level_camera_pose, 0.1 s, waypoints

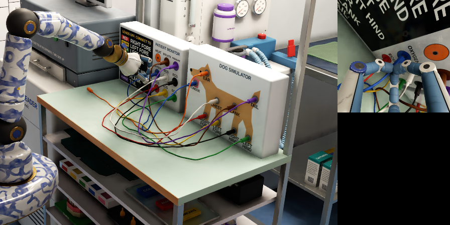R -38 729 1999, 65 58 49, 75 -41 -51, 1, tips 0 -9 133, 5 3 130, -9 6 133. Base. Camera 842, 2 40 92, 100 -5 0
R491682750565558549575459449001t500500500i500500500m500500500 B500500500

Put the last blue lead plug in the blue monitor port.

R491682750565559549576460448000t500507495i495496496m510493492 B500501500
